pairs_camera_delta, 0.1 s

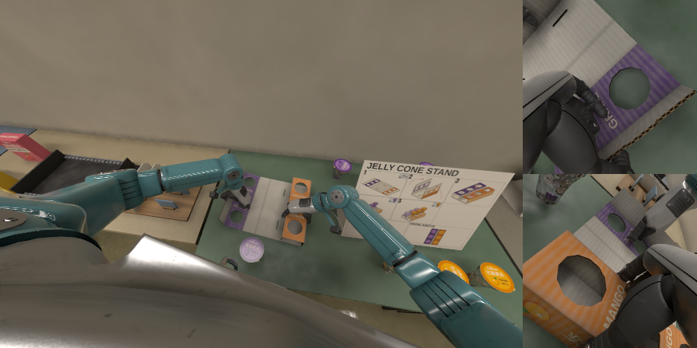R 127 168 667, -2 59 81, -96 -23 15, 56, tips 14 -4 125, 15 90 128, 6 45 63. L -117 119 713, -52 39 76, -81 -49 -31, 29, tips 17 -16 107, 16 -76 109, 6 -43 75. Base. Head 19 53. Camera 667, 0 -60 -80

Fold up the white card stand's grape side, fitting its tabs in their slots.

R: position x=+0 y=+5 z=+5 rotation rx=-0.5 ry=+0.7 rz=-0.4 grip=-15 thumb thumb_x=+2 thumb_y=+33 thumb_z=+2 index index_x=+1 index_y=-23 index_z=+0 middle middle_x=+0 middle_y=+0 middle_z=+0 | L: position x=+29 y=+11 z=+0 rotation rx=-1.5 ry=+2.7 rz=-1.4 grip=+1 thumb thumb_x=-1 thumb_y=-2 thumb_z=-3 index index_x=-2 index_y=-11 index_z=+2 middle middle_x=+0 middle_y=+0 middle_z=+0 | base forward=+0 left=+0 turn_left=+0.0
